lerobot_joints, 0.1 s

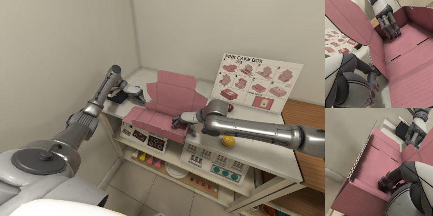R joints 73 33 -86 107 64 -39 14, 552 102 875, 1 3 -100, 15 99 3, 104, tips 9 -11 133, 25 113 135, 7 113 134, -11 113 132. L joints 33 43 5 70 90 -99 -73, 638 428 875, 6 -25 -97, -19 95 -26, 0, tips 27 -85 103, 30 -115 134, 6 -44 71, -11 -41 63. Torso joints 730. Base. Head 25 43. Camera 129 34 1434, 66 30 -69, 42 -91 0
{"right_j1.pos": 72.8, "right_j2.pos": 32.6, "right_j3.pos": -85.9, "right_j4.pos": 106.7, "right_j5.pos": 64.2, "right_j6.pos": -38.8, "right_j7.pos": 14.1, "right_grip.pos": 100, "right_thumb_x.pos": 8.7, "right_thumb_y.pos": -10.6, "right_thumb_z.pos": 132.7, "right_index_x.pos": 25.2, "right_index_y.pos": 112.8, "right_index_z.pos": 134.7, "right_middle_x.pos": 6.8, "right_middle_y.pos": 112.7, "right_middle_z.pos": 133.8, "right_ring_x.pos": -11.5, "right_ring_y.pos": 113.0, "right_ring_z.pos": 131.6, "left_j1.pos": 32.6, "left_j2.pos": 42.9, "left_j3.pos": 5.0, "left_j4.pos": 69.9, "left_j5.pos": 89.6, "left_j6.pos": -98.7, "left_j7.pos": -73.1, "left_grip.pos": 0, "left_thumb_x.pos": 27.1, "left_thumb_y.pos": -84.9, "left_thumb_z.pos": 102.5, "left_index_x.pos": 30.2, "left_index_y.pos": -114.6, "left_index_z.pos": 134.0, "left_middle_x.pos": 5.5, "left_middle_y.pos": -43.8, "left_middle_z.pos": 70.5, "left_ring_x.pos": -10.8, "left_ring_y.pos": -40.7, "left_ring_z.pos": 63.3, "t1.pos": 730.4, "forward.pos": 0.0, "left.pos": 0.0, "turn_left.pos": 0.0, "pan.pos": 24.5, "tilt.pos": 43.2}

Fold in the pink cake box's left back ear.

{"right_j1.pos": 73.1, "right_j2.pos": 31.6, "right_j3.pos": -86.8, "right_j4.pos": 105.3, "right_j5.pos": 65.6, "right_j6.pos": -39.6, "right_j7.pos": 13.4, "right_grip.pos": 100, "right_thumb_x.pos": 9.0, "right_thumb_y.pos": -10.6, "right_thumb_z.pos": 133.4, "right_index_x.pos": 25.2, "right_index_y.pos": 112.8, "right_index_z.pos": 134.8, "right_middle_x.pos": 6.0, "right_middle_y.pos": 112.4, "right_middle_z.pos": 135.1, "right_ring_x.pos": -11.4, "right_ring_y.pos": 112.7, "right_ring_z.pos": 131.6, "left_j1.pos": 24.2, "left_j2.pos": 42.6, "left_j3.pos": 8.2, "left_j4.pos": 82.3, "left_j5.pos": 89.8, "left_j6.pos": -95.4, "left_j7.pos": -65.2, "left_grip.pos": 0, "left_thumb_x.pos": 27.5, "left_thumb_y.pos": -85.8, "left_thumb_z.pos": 102.0, "left_index_x.pos": 30.7, "left_index_y.pos": -118.3, "left_index_z.pos": 131.3, "left_middle_x.pos": 6.0, "left_middle_y.pos": -43.2, "left_middle_z.pos": 70.2, "left_ring_x.pos": -10.8, "left_ring_y.pos": -40.7, "left_ring_z.pos": 63.2, "t1.pos": 729.4, "forward.pos": 0.1, "left.pos": 0.0, "turn_left.pos": 0.0, "pan.pos": 24.4, "tilt.pos": 43.2}
